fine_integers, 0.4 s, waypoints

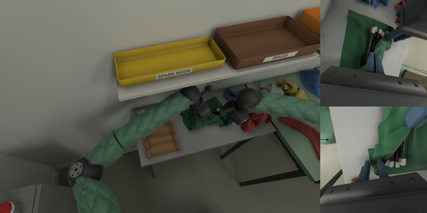R 687 -186 25, 0 8 -100, 95 30 2, 22. L 742 -87 59, -8 -53 -84, -96 -18 21, 2. Base. Camera 417 211 748, 52 -9 -85, -21 -98 -3
68653,-18616,2516,-18250,-25018,-958,2223,74245,-8727,5853,20641,-16144,3780,202,0,0,0

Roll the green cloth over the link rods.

68683,-18658,1234,-18205,-24875,-614,1615,74255,-8761,5874,20777,-16146,3874,0,-5,-1,-1
